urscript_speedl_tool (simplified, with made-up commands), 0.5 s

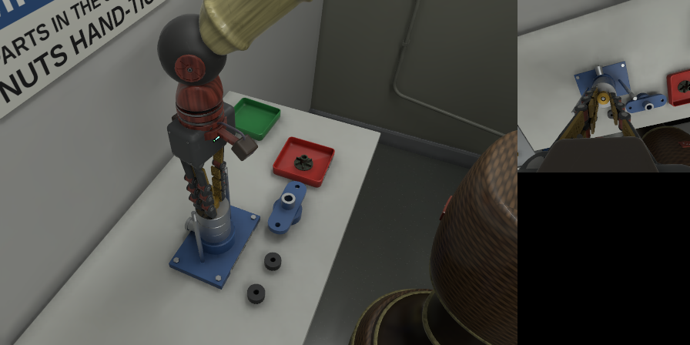R -79 530 436, 0 100 0, 60 0 80, 24. Camera 670, 0 73 68, 100 0 0

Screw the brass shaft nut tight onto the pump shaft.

speedl(in_tool([0.000, -0.001, 0.000, 0.00, -0.01, 2.26]), a=5)
rq_move(217)
